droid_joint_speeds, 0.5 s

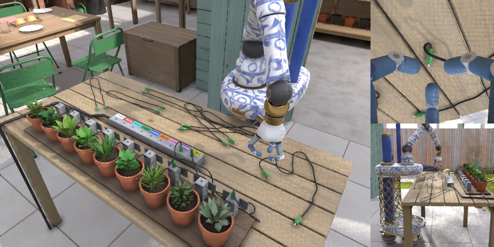R joints -23 34 15 114 -15 33 -73, 406 245 78, 0 1 -100, -52 86 1, 31, tips 0 -24 133, 21 12 133, -20 12 132. Torso joints 559. Base. Camera 1145 457 736, -64 -49 -58, -60 80 -1

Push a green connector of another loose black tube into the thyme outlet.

[0.20, 0.05, 0.23, 0.04, -0.28, -0.01, -0.75, 0.77, 0.000, 0.000, 0.000, 0.000, 0.000, 0.000, 0.000, 0.000, 0.000, 0.000, 0.000, 0.000, 0.000]
